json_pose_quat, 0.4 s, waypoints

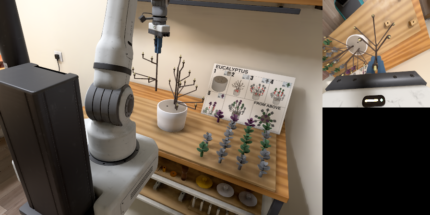R 569 108 1214, 0 0 -100, 48 88 0, 6. Base. Camera -368 -353 1466, 80 36 -48, 44 -90 5
{"arm": {"position": [0.569, 0.108, 1.214], "rotation": [0.001, -0.249, -0.968, 0.000], "gripper": 0.006}, "base": [0.000, 0.000, 0.000]}

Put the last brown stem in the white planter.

{"arm": {"position": [0.502, 0.015, 1.203], "rotation": [0.002, -0.476, -0.880, -0.002], "gripper": 0.000}}
